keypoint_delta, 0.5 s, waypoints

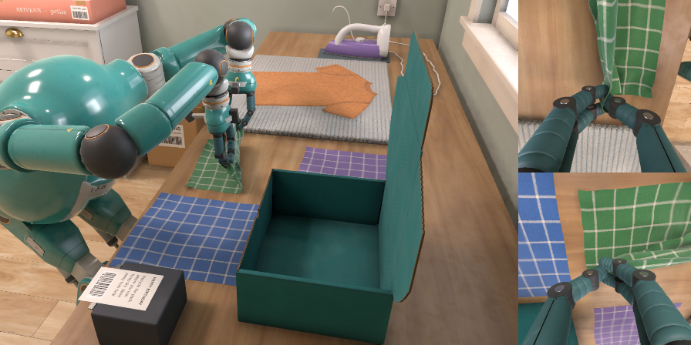R -83 545 945, 9 99 7, 15 -8 99, 0, tips 0 -4 145, 12 1 147, -12 3 146. L -57 544 1143, -3 99 -11, -99 -1 17, 0, tips 0 2 144, 12 -2 148, -12 1 145. Base. Camera 1382, 0 53 85, 100 0 0

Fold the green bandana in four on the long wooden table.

R458532508520498492519499492t500529481i500475485m500478487 L468533501496500508505501507t500472481i500526484m500521487
